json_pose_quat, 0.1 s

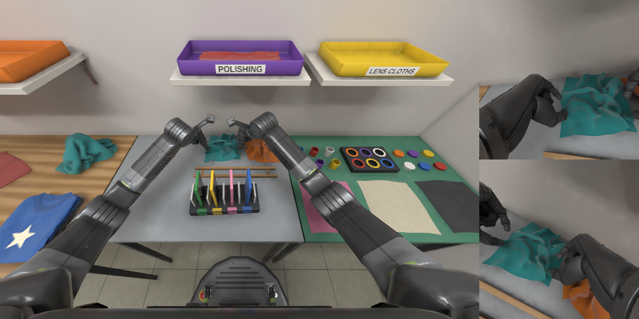R 607 4 52, -5 31 -95, 100 7 -3, 12, tips 15 28 124, 15 66 125, 6 43 74, -10 40 66, -22 39 60. L 606 148 57, 12 -32 -94, -93 -38 0, 15, tips 15 -26 124, 15 -67 125, 7 -44 74, -10 -40 66, -21 -40 59. Base. Head 0 47. Camera 105 1 566, 63 0 -78, 0 -100 0
{"right": {"position": [0.607, 0.004, 0.052], "rotation": [0.125, -0.674, -0.721, -0.097], "gripper": 0.012, "thumb": [0.015, 0.028, 0.124], "index": [0.015, 0.066, 0.125], "middle": [0.006, 0.043, 0.074], "ring": [-0.010, 0.040, 0.066], "little": [-0.022, 0.039, 0.060]}, "left": {"position": [0.606, 0.148, 0.057], "rotation": [0.098, 0.818, -0.550, 0.142], "gripper": 0.015, "thumb": [0.015, -0.026, 0.124], "index": [0.015, -0.067, 0.125], "middle": [0.007, -0.044, 0.074], "ring": [-0.010, -0.040, 0.066], "little": [-0.021, -0.040, 0.059]}, "base": [0.000, 0.000, 0.000], "head": [-0.001, 0.822]}

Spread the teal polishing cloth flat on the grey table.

{"right": {"position": [0.608, 0.003, 0.050], "rotation": [0.128, -0.676, -0.719, -0.094], "thumb": [0.015, 0.027, 0.125], "index": [0.015, 0.067, 0.125], "ring": [-0.010, 0.040, 0.065], "little": [-0.021, 0.039, 0.059]}, "left": {"position": [0.606, 0.149, 0.055], "middle": [0.007, -0.044, 0.075]}}
